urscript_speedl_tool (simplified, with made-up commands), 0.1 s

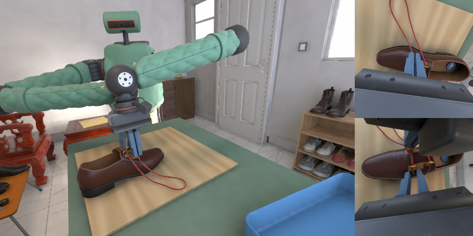R -180 269 518, 7 78 -62, -67 -42 -62, 16. L -133 256 461, 10 99 -14, -82 0 -58, 3. Base. Camera 344, -2 32 95, 100 5 0

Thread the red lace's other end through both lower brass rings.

right: speedl(in_tool([0.003, -0.003, -0.003, 0.00, 0.00, 0.00]), a=5)
right: rq_move(241)
left: speedl(in_tool([0.000, 0.000, 0.000, 0.00, 0.00, 0.00]), a=5)
left: rq_move(241)
set_base([0.000, 0.000, 0.00])
